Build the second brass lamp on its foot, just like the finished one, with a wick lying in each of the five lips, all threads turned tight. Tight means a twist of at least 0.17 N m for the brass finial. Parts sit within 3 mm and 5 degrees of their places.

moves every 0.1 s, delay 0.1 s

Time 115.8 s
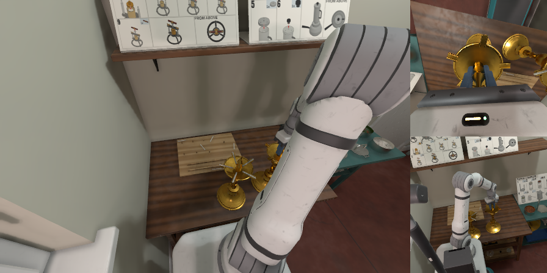C545 R587637362500600500410500456024e550520299

hold
hold
R500500500500501500510
hold
hold
hold
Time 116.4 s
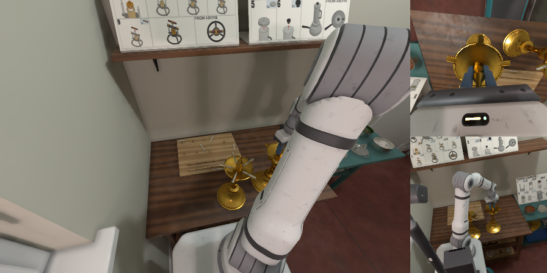C545 R587637362500600501406501465024e550520299

hold
hold
R500498501
R497493508
R493487516500498501500
R489483522500493501500
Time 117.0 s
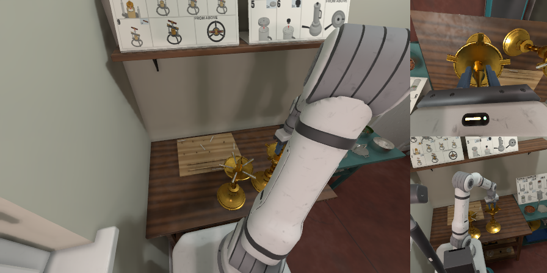C545 R587636364500600501406501466034e550520299

R484483526500486500500
R474486528499475499500
R465491530499466499485
R461497531499462500500
R460502529499461500500
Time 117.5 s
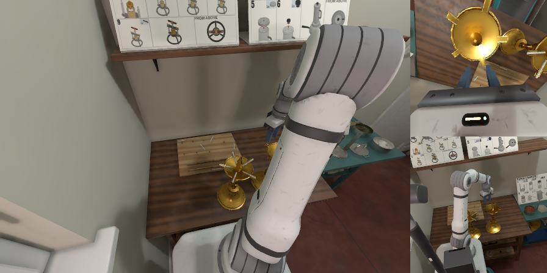C545 R575628377501600499423500436034e546521303

R460507527499461499500
R461510527500462499500
R462513526500462499500
R464516524500461499500
R465518524501461499500
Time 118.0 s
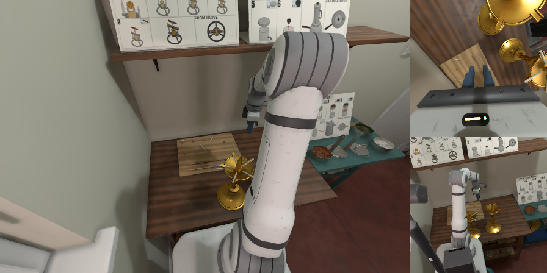C545 R554632392504600499484500401019e540525314

R465520524501462500500
R465522523501462500500
R466524522501461499500
R466526522501461499500
R466528522501461499500
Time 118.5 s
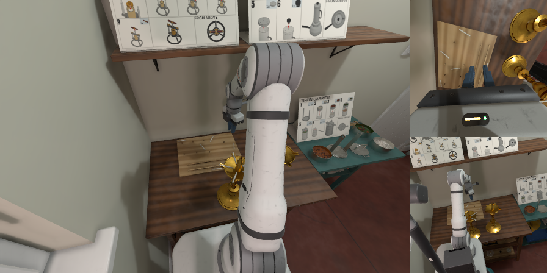C545 R535643405505600503553500415019e532532326

R467530522502461500500
R468532521502462500500
R468534520502462500500
R467536521502461500500
R467539521502461500500
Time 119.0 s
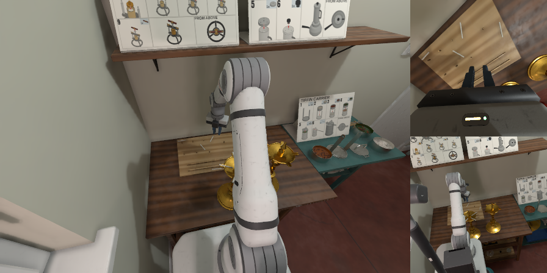C545 R518660416503600509596500471019e524543339

R467542520502461500500
R469545519502463501500
R472545517502465501500
R481535512501473501500
R489522506501482501500
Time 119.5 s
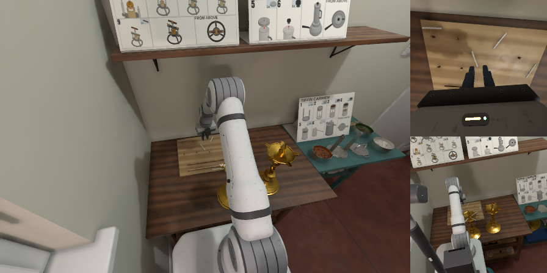C545 R501683427496599511592500539019e517562352

R495510503501491501500
hold
R500501500
hold
hold
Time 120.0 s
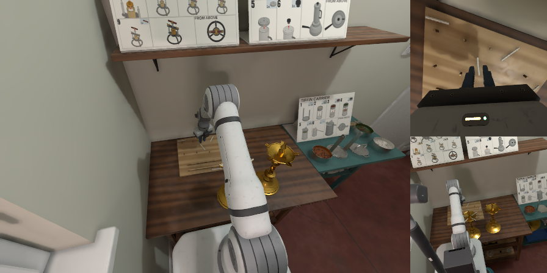C545 R498689428493599510584500554019e515567355

hold
R500506501
R499514501
R498520501
R498520502
R498520501
